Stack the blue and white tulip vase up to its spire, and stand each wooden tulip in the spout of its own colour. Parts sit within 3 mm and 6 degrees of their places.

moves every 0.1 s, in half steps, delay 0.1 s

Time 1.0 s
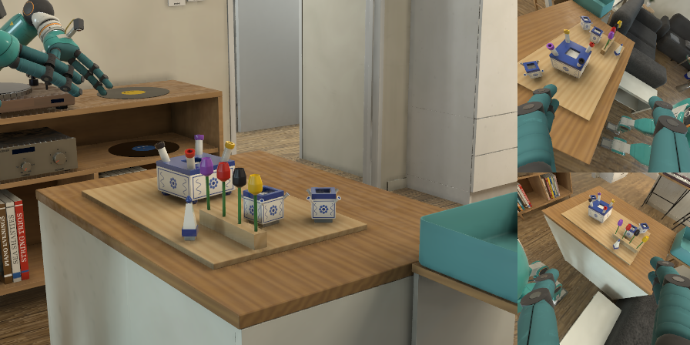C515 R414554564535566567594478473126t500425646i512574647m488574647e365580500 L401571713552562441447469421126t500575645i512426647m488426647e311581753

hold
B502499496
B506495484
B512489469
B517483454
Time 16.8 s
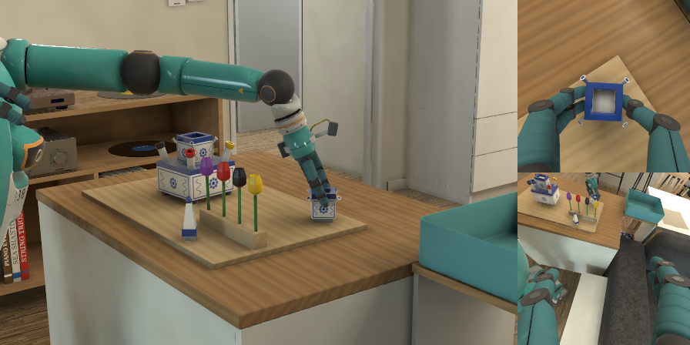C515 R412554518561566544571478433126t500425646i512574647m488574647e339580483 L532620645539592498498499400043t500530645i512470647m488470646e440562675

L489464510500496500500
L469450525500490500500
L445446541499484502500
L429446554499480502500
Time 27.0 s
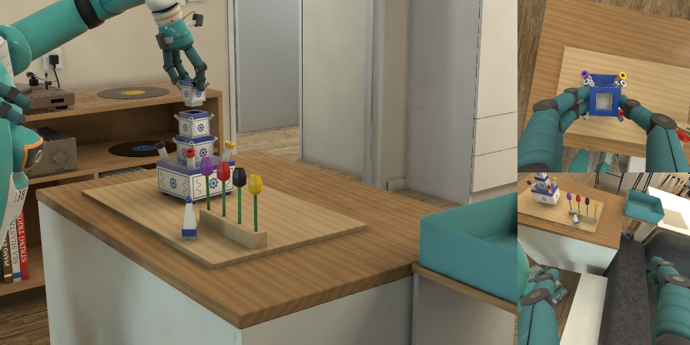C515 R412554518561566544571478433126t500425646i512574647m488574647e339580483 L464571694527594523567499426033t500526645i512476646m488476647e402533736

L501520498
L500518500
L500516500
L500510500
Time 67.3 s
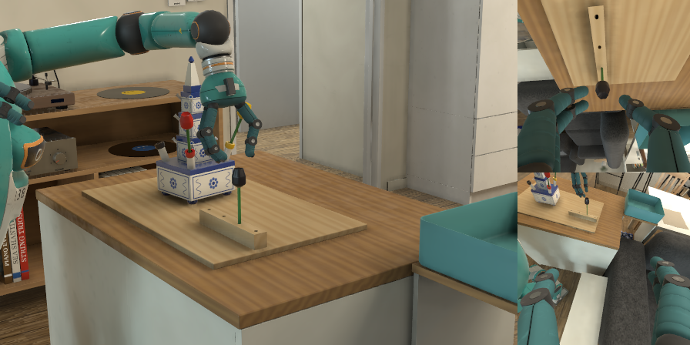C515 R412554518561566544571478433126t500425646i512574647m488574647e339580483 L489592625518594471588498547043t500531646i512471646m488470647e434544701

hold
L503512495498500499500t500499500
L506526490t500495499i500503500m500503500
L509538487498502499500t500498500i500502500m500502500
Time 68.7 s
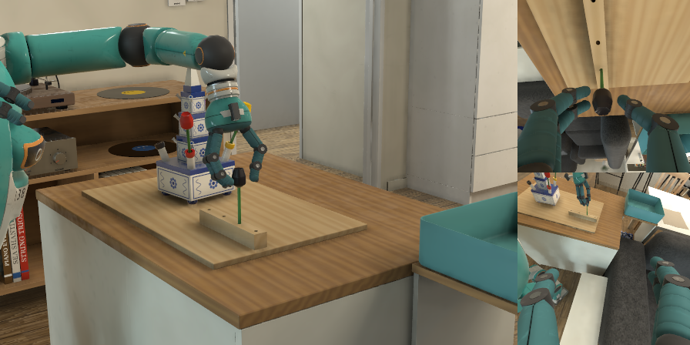C515 R412554518561566544571478433126t500425646i512574647m488574647e339580483 L492603621519593470588497547036t500527645i512474646m488474647e436551698

Lt500495500i500505500m500505500
Lt500496500i500504500m500505500
Lt500496500i500505500m500505500
Lt500498500i500501500m500505500
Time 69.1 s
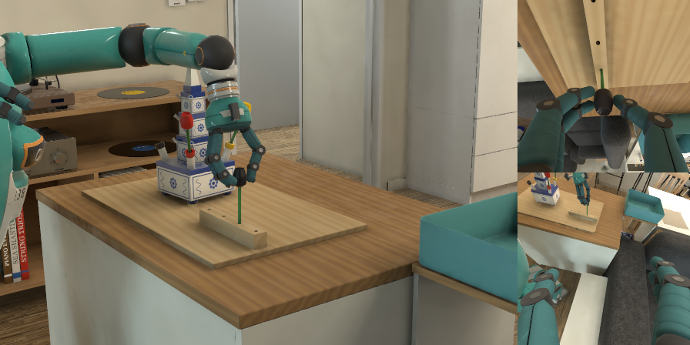C515 R412554518561566544571478433126t500425646i512574647m488574647e339580483 L492603621519593470588497547024t500521645i512480646m488480647e436551698

Lt500501500i500499500m500505500
Lm500505500
Lt500497499i500503499m500501499
Lt500490497i500507498m500503498
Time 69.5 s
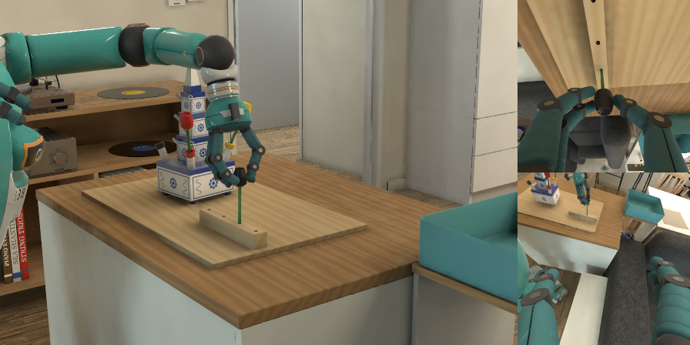C515 R412554518561566544571478433126t500425646i512574647m488574647e339580483 L492603621519593470588497547022t500522646i512480647m488485647e436551698

Lm500503498
L499490502t500493498i500505499
L501470503t500493497i500506498m500505498
L500448504501500498500t500492497i500508498m500506498
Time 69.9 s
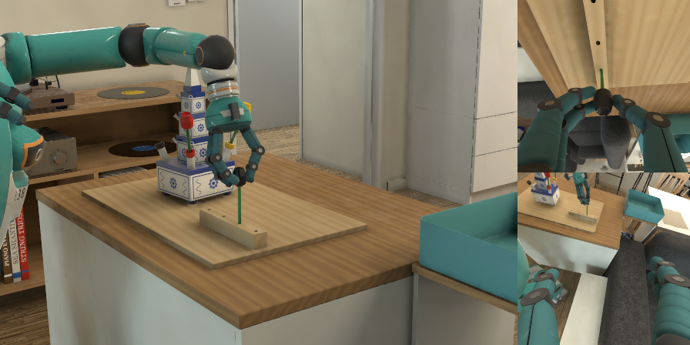C515 R412554518561566544571478433126t500425646i512574647m488574647e339580483 L492603621519593470588498547019t500519645i512481646m488485646e436550698

L496432507501504498500
L475432520502512497500t500491497m500506498
L450442541504522493500
L431456560506530490500i500509497
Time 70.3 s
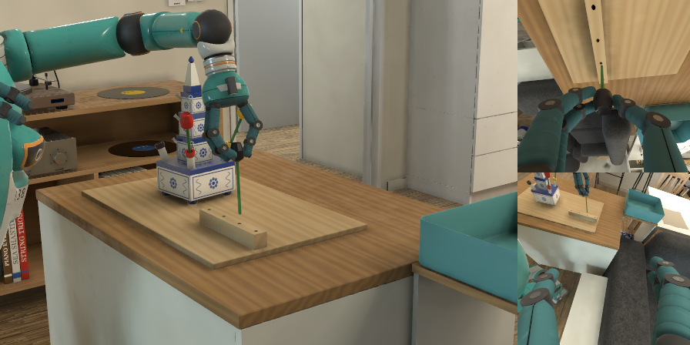C515 R412554518561566544571478433126t500425646i512574647m488574647e339580483 L489590623519593470590496543019t500519645i512481647m488485646e434544700

L423470564508534491500t500490497m500507498
L421478563508536491500t500489496i500510496m500508497
L423482560508536491500i500511496e447484571
L426484559508536491500m500508497
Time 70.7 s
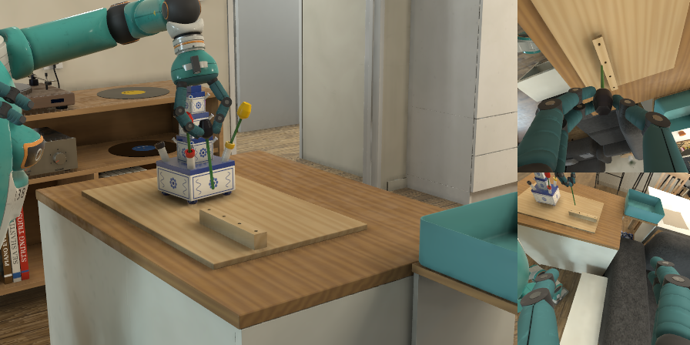C515 R412554518561566544571478433126t500425646i512574647m488574647e339580483 L474582636519594470597486520018t500518645i512481646m488485646e425540716

L431484563509536494500t500488496
L436482566509534494500
L441482566507534493500
L446482570508536491500
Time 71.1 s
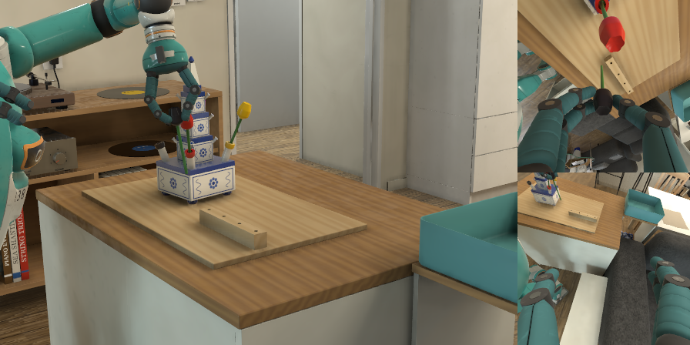C515 R412554518561566544571478433126t500425646i512574647m488574647e339580483 L458578649518594471598479494018t500518645i512481646m488485646e412537730

L450482575508536491500
L454482580507536493500
L458482584507536493500
L460482588508536491500e406488535
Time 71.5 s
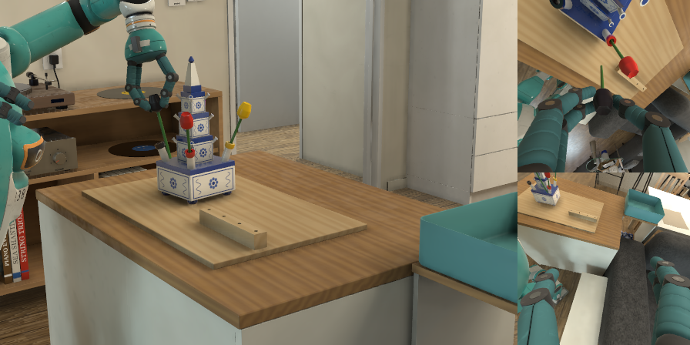C515 R412554518561566544571478433126t500425646i512574647m488574647e339580483 L446574667517594472589473464018t500518645i512481646m488485646e391536743

L459482590508536491500e398484529
L459482593507534493500e395484523
L460486591507530493500
L471494574506524494500
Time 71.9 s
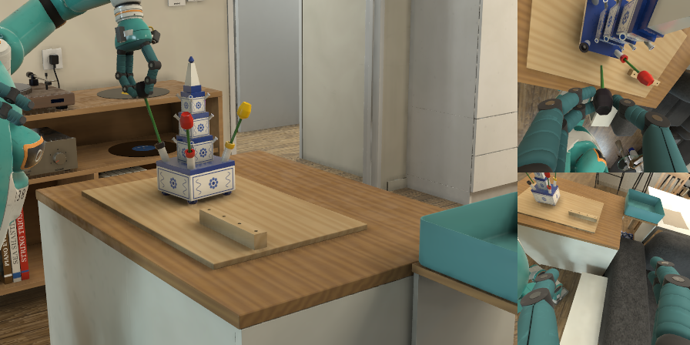C515 R412554518561566544571478433126t500425646i512574647m488574647e339580483 L438571684517595472577470444018t500518645i512481646m488485646e374534748

L487512546504516498500
L499516521503508499500
hold
hold
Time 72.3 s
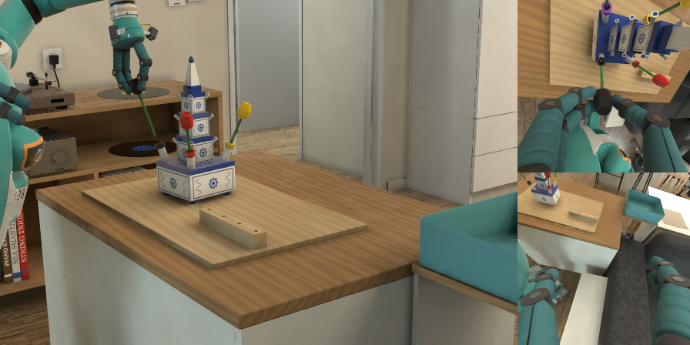C515 R412554518561566544571478433126t500425646i512574647m488574647e339580483 L434572696516595473569470434018t500518645i512481646m488485646e362532749

hold
L498508499500500496500
L498516499502500494500
L501520498500500496500
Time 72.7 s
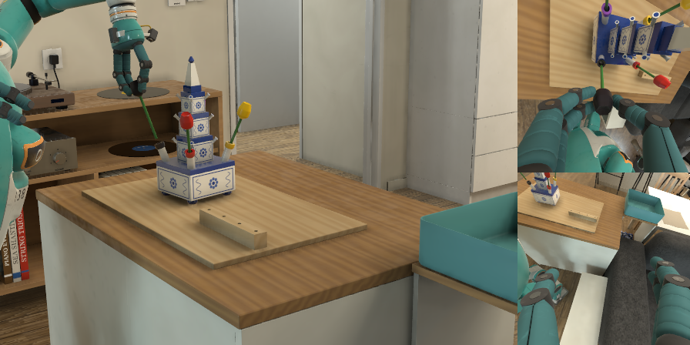C515 R412554518561566544571478433126t500425646i512574647m488574647e339580483 L434573696518595474568469434018t500518645i512481646m488485646e361532748

L506520499
L509522501501500498500
L510526499
L510528499
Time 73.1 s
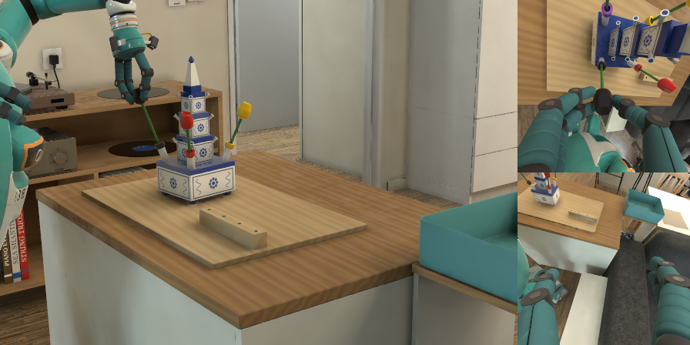C515 R412554518561566544571478433126t500425646i512574647m488574647e339580483 L435578696520595475567468433018t500518645i512481646m488485646e361532749

L510530499
L510528499
L508524498
L506512499
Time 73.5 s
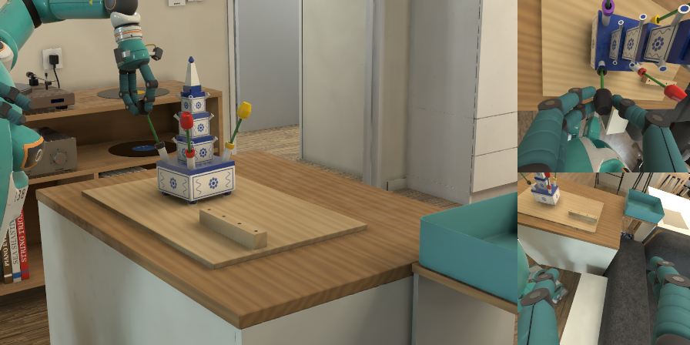C515 R412554518561566544571478433126t500425646i512574647m488574647e339580483 L437584695520595475567468433018t500518645i512481646m488485646e362534749

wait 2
Lt500494498i500506498m500504499
L499498502t500499500i500501500m500501500
Lt500501500i500499500m500499500
L499494502t500503500i500497500m500497500
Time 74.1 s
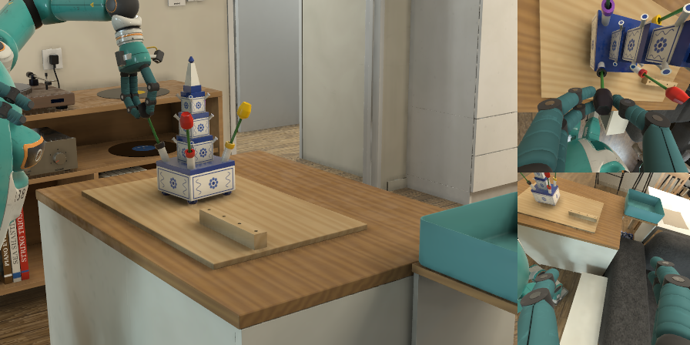C515 R412554518561566544571478433126t500425646i512574647m488574647e339580483 L438585696520595475567468433020t500519646i512480647m488485646e363534749

L498484503t500504500i500496500m500496500
L494470506t500508500i500492500m500490500
L487454494t500509500i500492500m500488500
L479444477
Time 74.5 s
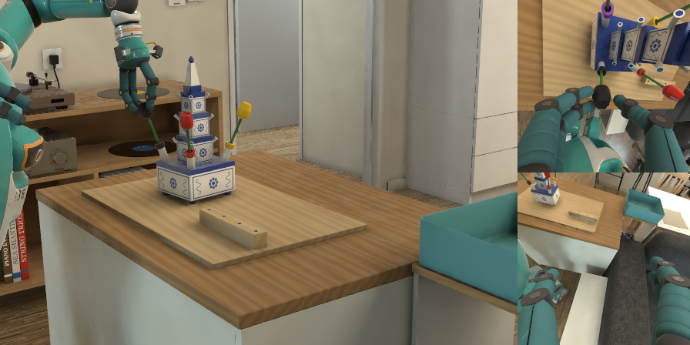C515 R412554518561566544571478433126t500425646i512574647m488574647e339580483 L437581696520595475567468433029t500524646i512476647m488480646e362534749

L476450449
L472460425
L472468411e554494494
L472472411
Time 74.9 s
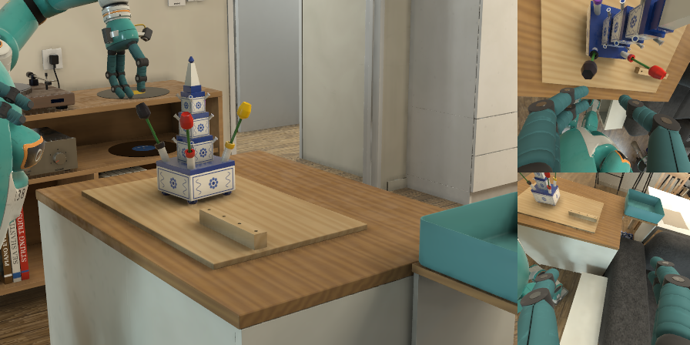C515 R412554518561566544571478433126t500425646i512574647m488574647e339580483 L432571686520595475567468433043t500531646i512470647m488471646e366533748

L473474413
L476476423
L481482440498500499500
L488488459
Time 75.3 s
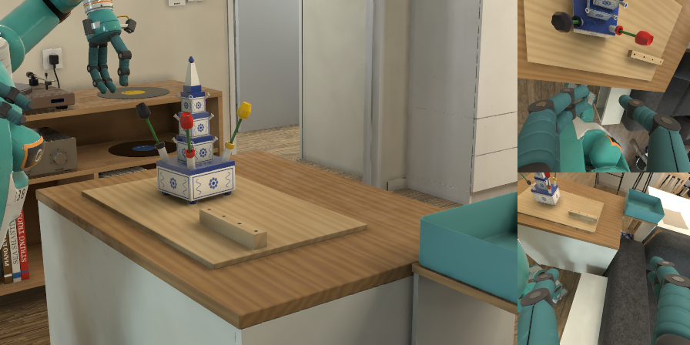C515 R412554518561566544571478433126t500425646i512574647m488574647e339580483 L426565668520595475567468433043t500531646i512470647m488471646e381530745

L494494480
L497498493
hold
hold
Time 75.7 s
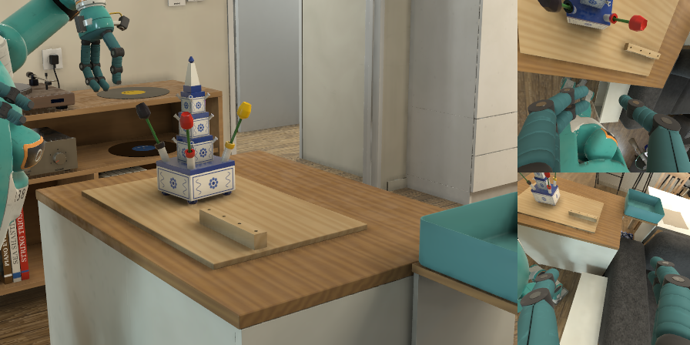C515 R412554518561566544571478433126t500425646i512574647m488574647e339580483 L425563662520595474567468433043t500531646i512470647m488471646e386529743

hold
hold
hold
hold
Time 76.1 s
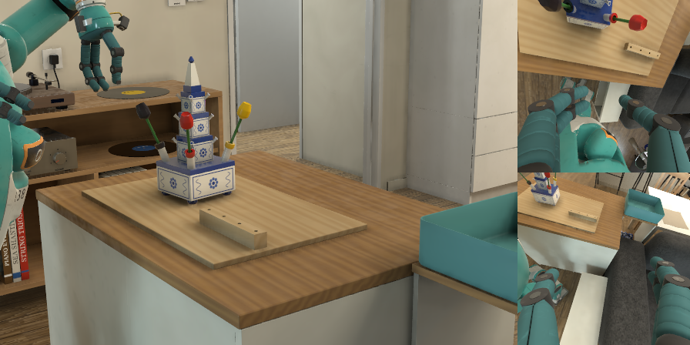C515 R412554518561566544571478433126t500425646i512574647m488574647e339580483 L425563662520594474567468433043t500531646i512470647m488471646e386529743

hold
hold
hold
hold
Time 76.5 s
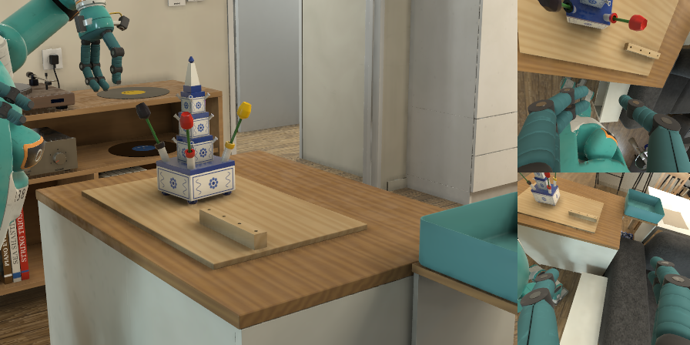C515 R412554518561566544571478433126t500425646i512574647m488574647e339580483 L425563662520594474567468433043t500531646i512470647m488471646e386529743

done
